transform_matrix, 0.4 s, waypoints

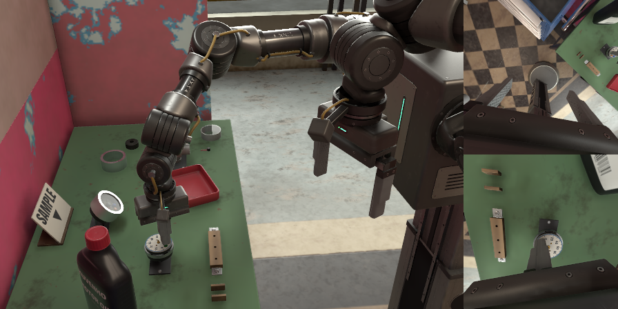R 597 -47 80, 0 1 -100, 98 20 0, 0. L 331 280 418, 0 0 -100, 34 -94 0, 110. Base. Camera 618 833 862, -17 -82 -54, -98 21 -1
right matrix: -0.196 0.981 0.001 0.597 0.980 0.196 0.005 -0.047 0.005 0.002 -1.000 0.080; gripper: 0.000
left matrix: 0.940 0.341 -0.003 0.331 0.341 -0.940 -0.004 0.280 -0.004 0.003 -1.000 0.418; gripper: 0.110
base: 0.000 0.000 0.000

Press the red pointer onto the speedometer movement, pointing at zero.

right matrix: -0.196 0.981 0.001 0.597 0.981 0.196 0.004 -0.048 0.004 0.002 -1.000 0.082
left matrix: 0.940 0.341 -0.002 0.330 0.341 -0.940 -0.004 0.280 -0.003 0.003 -1.000 0.418
